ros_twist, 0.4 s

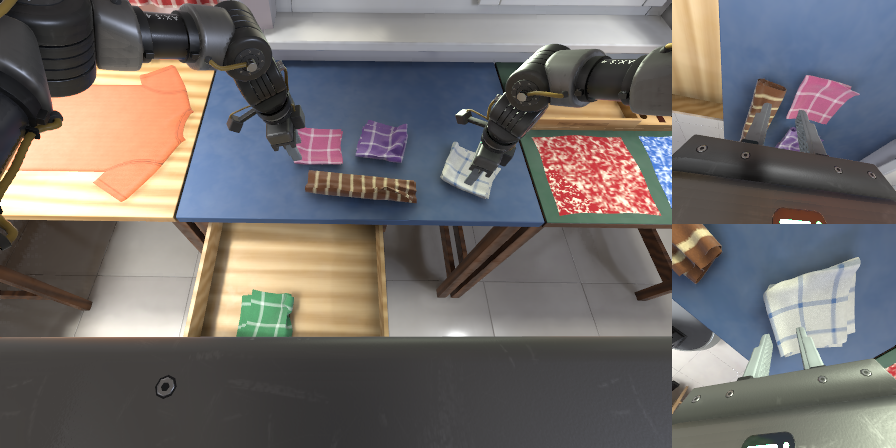R 598 -332 838, 7 2 -100, 88 -46 5, 35. L 622 90 904, 11 -20 -97, 99 7 10, 35. Base. Head 0 62. Camera 115 0 1485, 47 0 -88, 0 -100 0

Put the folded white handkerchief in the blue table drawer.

right_twist: {linear: {x: -0.003, y: 0.006, z: -0.028}, angular: {x: 0.00, y: 0.00, z: -0.02}}
right_gripper: {position: 0.035}
left_twist: {linear: {x: 0.000, y: 0.000, z: 0.000}, angular: {x: 0.00, y: 0.00, z: 0.00}}
left_gripper: {position: 0.035}
cmd_vel: {linear: {x: 0.000, y: 0.000}, angular: {z: 0.000}}
head: {pan: 0.00, tilt: 0.00}
